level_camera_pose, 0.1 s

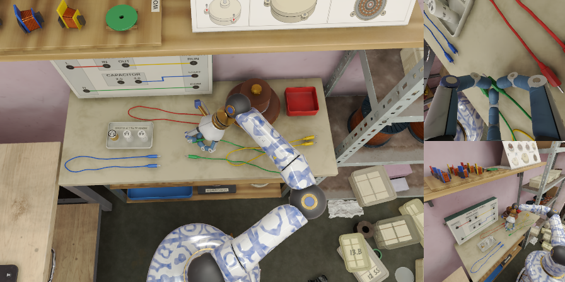R -59 1100 431, -51 85 -9, 84 52 15, 12, tips 0 -14 130, 12 6 131, -13 6 131. Base. Camera 1129, 0 93 36, 100 1 0
R485775358449585491584552515012t500500500i500500500m500500500 B500500500

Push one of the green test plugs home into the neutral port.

R479765363449585491584552515000t500503499i496498498m506498498
